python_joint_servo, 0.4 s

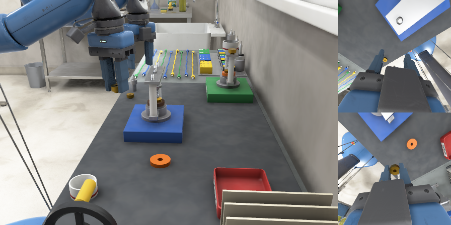R joints -6 18 99 0 -113 -57, 538 -169 1048, 6 1 -100, 89 -45 5, 27. L joints -11 22 89 0 -111 -38, 549 126 1026, 0 0 -100, -75 -66 0, 57. Torso joints 831. Base. Camera 705 -886 1288, -6 92 -39, 100 6 -1
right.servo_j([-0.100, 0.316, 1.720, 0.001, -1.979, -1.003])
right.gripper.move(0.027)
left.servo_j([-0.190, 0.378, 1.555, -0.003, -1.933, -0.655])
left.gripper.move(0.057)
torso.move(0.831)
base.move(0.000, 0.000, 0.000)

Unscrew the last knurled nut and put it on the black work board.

right.servo_j([0.012, 0.205, 1.679, -0.001, -1.883, -0.381])
right.gripper.move(0.017)
left.servo_j([-0.315, 0.562, 1.391, 0.004, -1.955, -1.003])
